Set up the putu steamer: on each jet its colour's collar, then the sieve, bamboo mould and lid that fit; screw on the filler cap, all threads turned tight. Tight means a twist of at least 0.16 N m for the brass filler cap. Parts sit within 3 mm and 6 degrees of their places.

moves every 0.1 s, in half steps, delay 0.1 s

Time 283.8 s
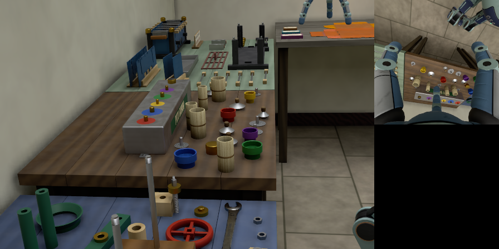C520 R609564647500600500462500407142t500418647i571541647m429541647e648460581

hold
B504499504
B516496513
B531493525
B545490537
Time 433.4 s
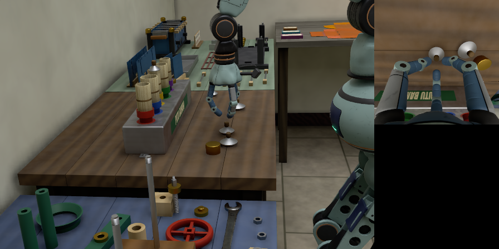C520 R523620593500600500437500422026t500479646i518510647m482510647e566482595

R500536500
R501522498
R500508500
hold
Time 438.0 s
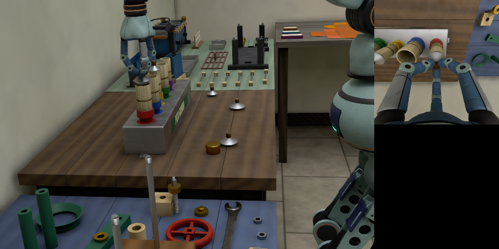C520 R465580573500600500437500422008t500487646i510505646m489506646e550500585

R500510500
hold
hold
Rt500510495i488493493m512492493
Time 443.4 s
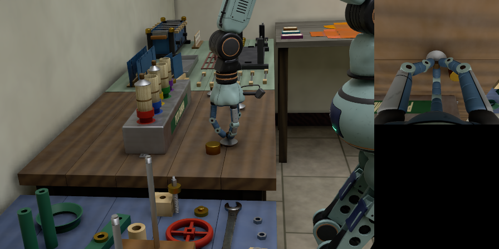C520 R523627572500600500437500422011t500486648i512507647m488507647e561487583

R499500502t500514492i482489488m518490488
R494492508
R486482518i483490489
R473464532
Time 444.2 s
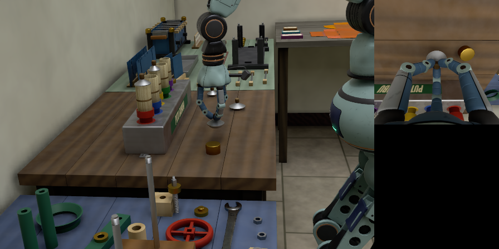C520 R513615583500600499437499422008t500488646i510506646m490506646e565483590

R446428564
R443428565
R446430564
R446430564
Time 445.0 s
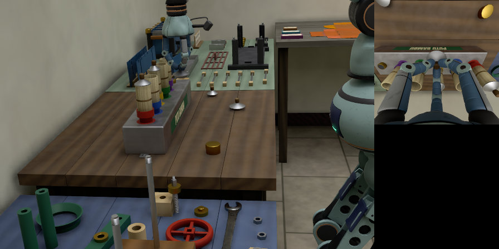C520 R489584611500600499437499422008t500488646i510506646m490506646e567482601

R442442568
R445458565
R453478558
R469500536
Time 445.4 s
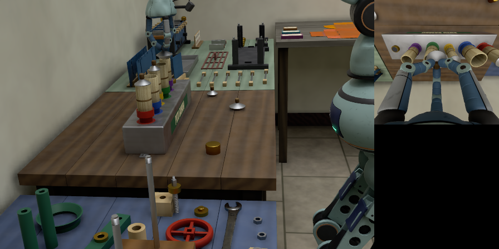C520 R477573625500600499437499422008t500488646i510506646m490506646e561488607

R484514517
R496516505
R500508500
hold
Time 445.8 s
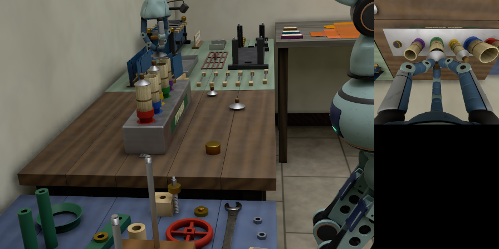C520 R474575629500600499437500422008t500488646i510506646m490506646e557493610

hold
hold
R498512499
R498522499
R500524500
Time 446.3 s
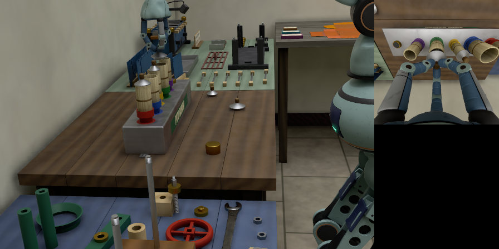C520 R474576628500600500437500422008t500488646i510506646m490506646e557493610

R500520500
R500518500
R500516500
hold
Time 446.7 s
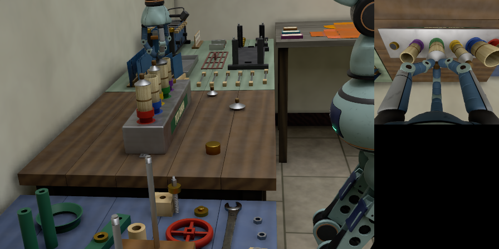C520 R474581628500600500437500422008t500488646i510506646m490506646e556494610

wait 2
R500502500
Rt500509495i487493492m512493493
Rt500503499i495497498m504497498
Rt500499500i501500500m499501500
Rt500497500i503502500m497502500
Rt500495500i504503500m496503500
Rt500493500i507504500m494503500
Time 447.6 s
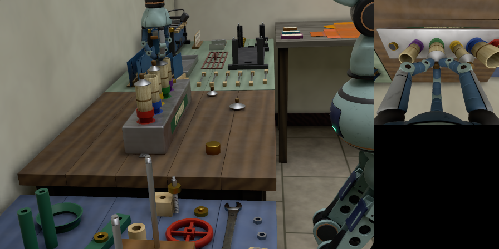C520 R474582628500600500437500422012t500486647i512507647m488507646e556495610

Ri505503500
Rt500497500
R500498500i501500500
R500488500
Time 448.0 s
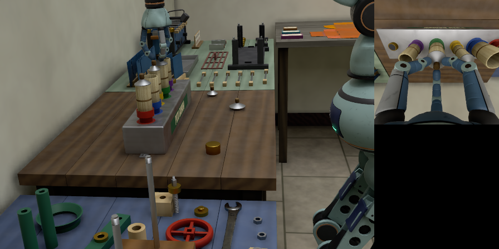C520 R474582628500600500437500422025t500479647i517510646m483510646e556495610

R501474503
R512458516
R524454535
R540482557
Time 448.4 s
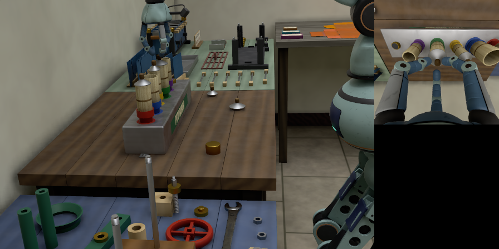C520 R475577630500600500437500422026t500479647i518510646m482510646e557493610

R554518576
R558544582
R556552581
R554556576
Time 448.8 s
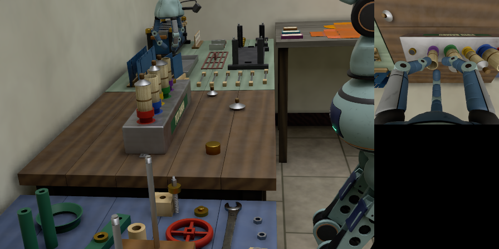C520 R485578644500600499437499422026t500479646i518510646m482510646e563488616

R554560576
R553562574
R551560573
R551560573
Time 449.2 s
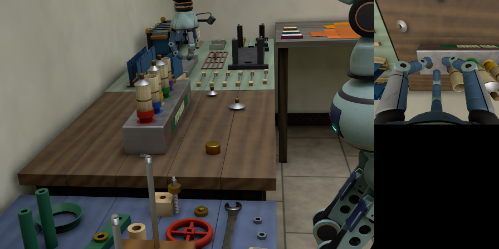C520 R497591661500600499437499422026t500479646i518510646m482510646e565490624

R552562575
R553564574
R550562570
R544558563
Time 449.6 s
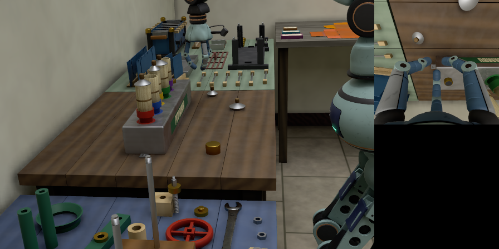C520 R508605677500600499437499422026t500479646i518510646m482510646e566494634

R538552554
R524538535
R513524521
R505512509
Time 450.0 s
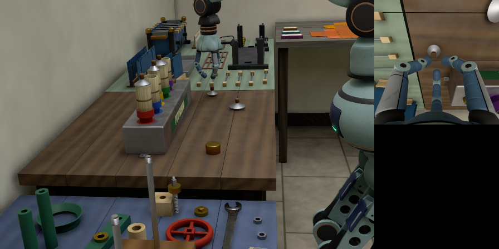C520 R516616689500600499437499422026t500479646i518510646m482510646e566500642

R503508503
hold
hold
hold
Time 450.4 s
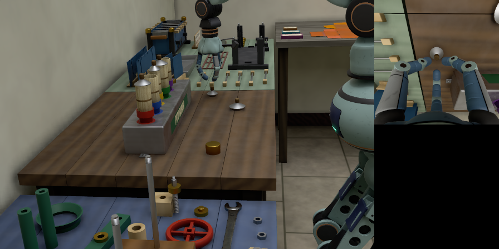C520 R517618690500600500437500422026t500479646i518510646m482510646e566501643

R500510500
R500524500
R498536499
R498544499
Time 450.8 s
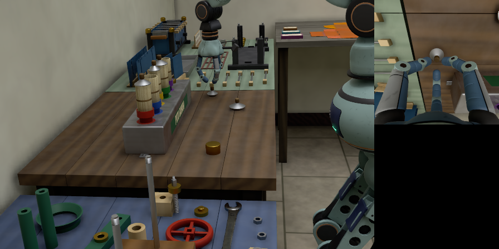C520 R517621690500600500437500422026t500479646i518510646m482510646e566503643

R500536500
R500522500
R501510498
hold
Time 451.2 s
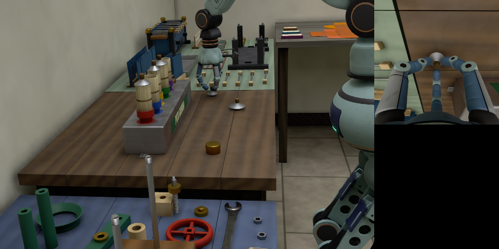C520 R516628690500600500437500422026t500479646i518510646m482510646e564507645

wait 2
Rt500505500i496498500m504498500
hold
Rt500505500i496498500m504498500
Rt500505500i496498500m504497500
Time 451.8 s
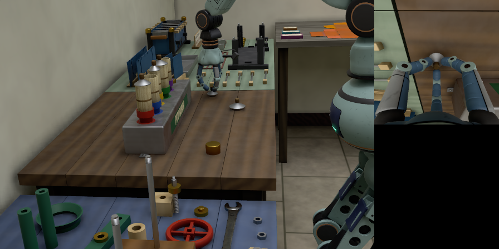C520 R516628690500600500437500422020t500483647i515509647m484509647e564507645

Rt500505500i496498500m504498500
Rt500505500i496497500m504497500
Rt500501500i496497500m501500500
Rt500503498i496497497m505497497
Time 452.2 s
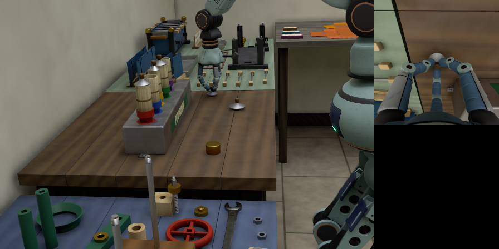C520 R516628690500600500437500422011t500488647i512507647m488507647e564507645

Rt500509495i489494493m511493493
Rt500513493i485492490m516491490
R498494499
R495482496
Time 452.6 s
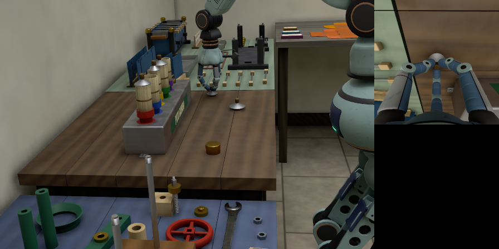C520 R516628690500600500437500422009t500489646i511506646m489506646e564507645

R487462485m515491491
R475444472i485491491
R463430460
R454422451t500512493i485491490m516491490
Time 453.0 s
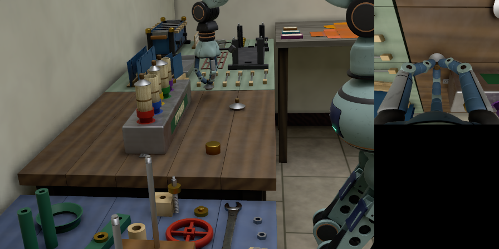C520 R513618686500600500437500422009t500489646i511506646m489506646e564503642

R451420448i484491490
R448418444t500513493m517490490
R448422444
R448422444
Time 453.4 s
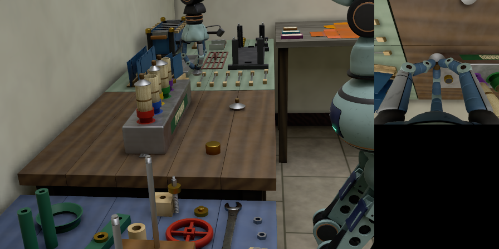C520 R502601674500600500437500422008t500489646i510506646m489506646e564495632

R446422444
R446426444
R443426440
R443430440
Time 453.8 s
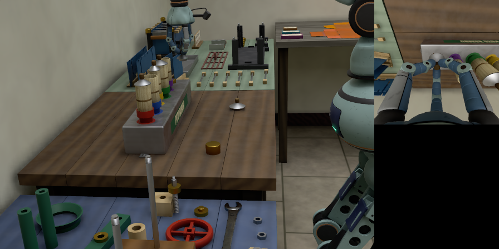C520 R490584662500600500437500422008t500489646i511506646m489506646e563492625

R445440441
R448460444
R460484456
R477506477
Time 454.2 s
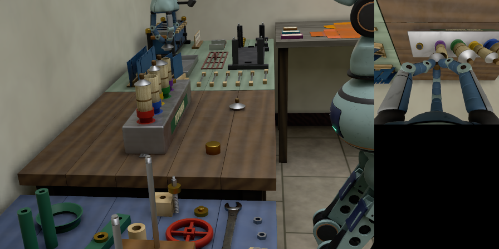C520 R479573649500600500437500422008t500489646i510506646m489506646e559493619

R492516492
R498512499
hold
hold
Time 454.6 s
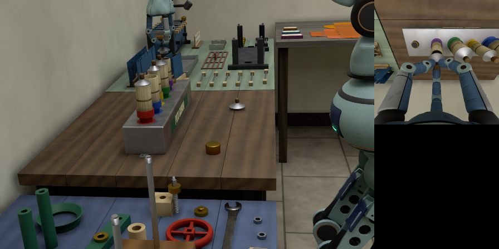C520 R477575647500600500437500422008t500489646i510506646m489506646e557495618

R500500500
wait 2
R500510500
R500522500
R501526498
R500522500
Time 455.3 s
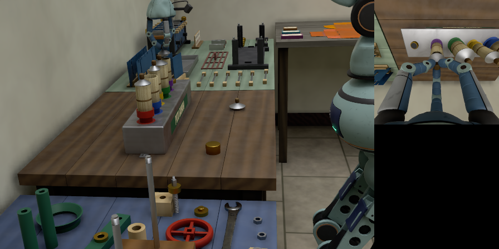C520 R477578647500600500437500422008t500489646i510506646m489506646e557496618

R500518500
R502516501
R500510500
hold
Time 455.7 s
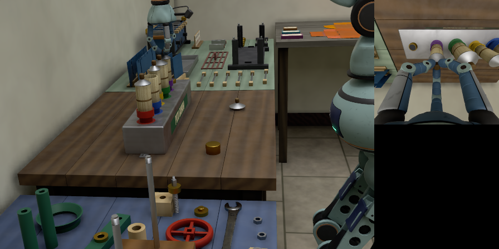C520 R477582647500600500437500422008t500489646i511506646m489506646e556497618

hold
Rt500509495i487493492m513493492
Rt500503499i496498498m505497498
Rt500499500i501501500m499500500
Rt500497500i503502500m497502500
R500502500t500495500i504502500m496503500
Rt500492500i506503500m494504500
Rt500494500m495503500
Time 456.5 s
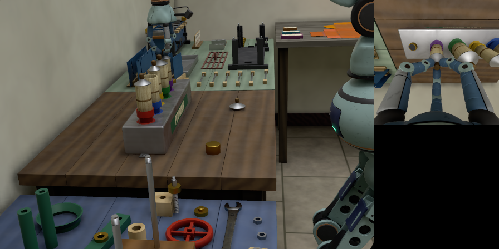C520 R477582647500600500437500422015t500486646i513508646m486508646e556497618

Rm497501500
R500498500
R500486500
R502470501
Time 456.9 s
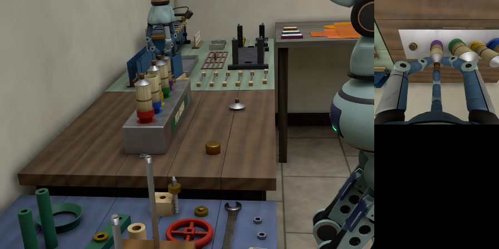C520 R477582647500600500437500422025t500480646i518510646m482510646e556497618

R515450500
R532440501
R563476501
R587524501
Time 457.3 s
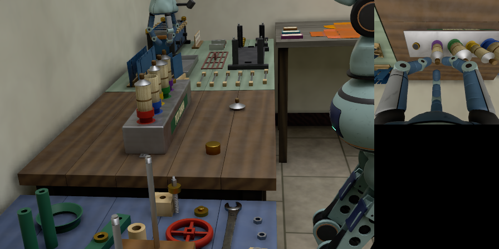C520 R480572647500600500437499422026t500480646i518510646m482510646e560491617

R593554502
R589566502
R584574502
R580576502
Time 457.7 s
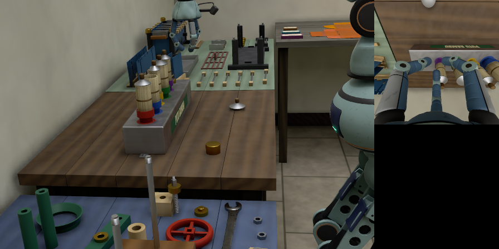C520 R499582648499600500437499422026t500480646i518510646m482510646e571481616

R580578502
R580578502
R578576502
R580576502
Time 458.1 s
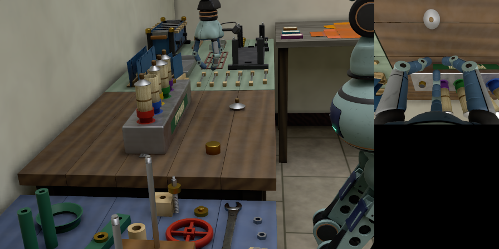C520 R517599648499600500437499422026t500480646i518510646m482510646e575479617

R572568501
R563560501
R543544501
R526526501
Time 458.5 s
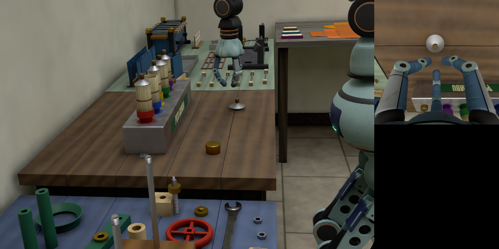C520 R532614649500600500437499422026t500480646i518510646m482510646e575480621

R513512499
R506504501
hold
hold
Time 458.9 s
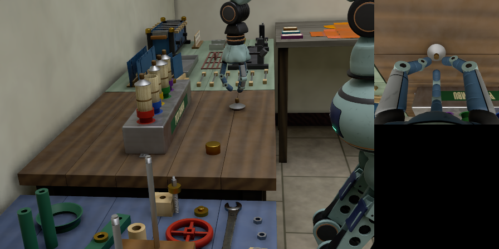C520 R536617649500600500437500422026t500480646i518510646m482510646e574481622

hold
R500512500
R500524500
R500538500
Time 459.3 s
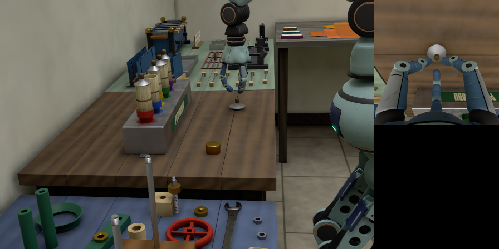C520 R536619649500600500437500422026t500480646i518510646m482510646e574482623

R500544500
R500536500
R500522500
hold
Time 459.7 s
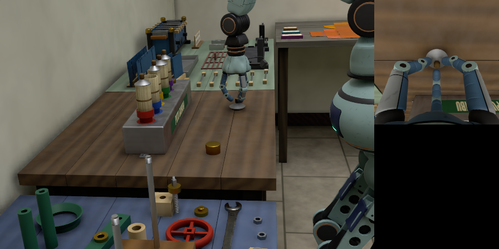C520 R536627649500600500437500422026t500480646i518510646m482510646e569487626

hold
hold
Rt500504500i496498500m504498500
hold
hold
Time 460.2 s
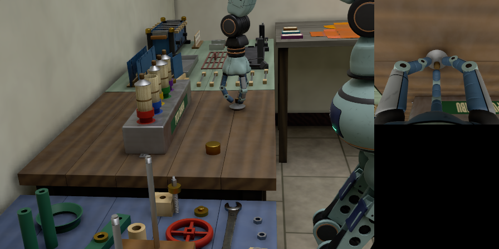C520 R536628649500600500437500422024t500480646i518510646m482510646e568487626

Rt500504500i496498500m504498500
Ri496498500m504498500
Rt500504500i496498500m504498500
Rt500504500i496498500m504498500
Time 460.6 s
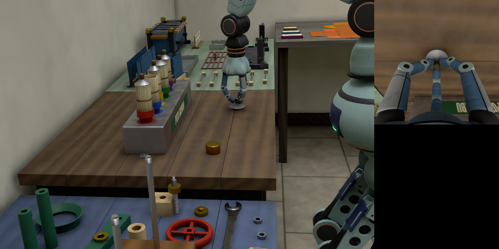C520 R536627649500600500437500422014t500485646i513507646m487507647e569487626

Rt500502501i500501500m500501500
Rt500504498i493496496m507496496
Rt500509495i487492492m513492492
Rt500512492i482489488m518489488
Ri483490489m517490489
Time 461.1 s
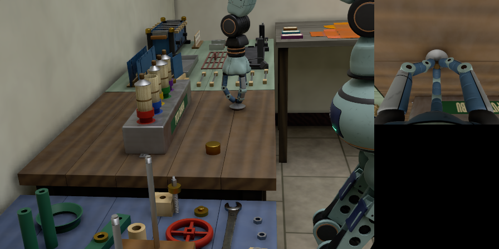C520 R536627649500600500437500422010t500488646i511506646m489506646e569487626

R498494499i483491490
R498480499
R492458492
R479434482i484492490
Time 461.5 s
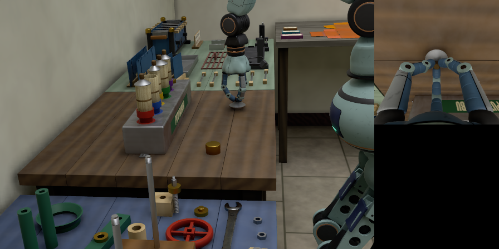C520 R536626649500600500437500422009t500488645i511506646m489506646e569486625

R465418471
R452416459
R439420449
R430428445
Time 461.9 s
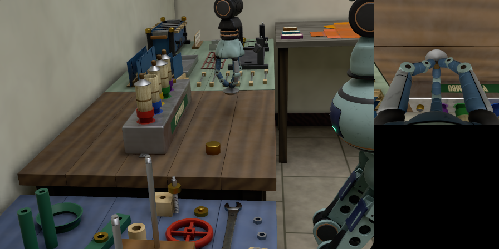C520 R529610643500600500437500422009t500488645i511506646m489506646e576478617

R429436443
R426440439
R424444438
R423446437
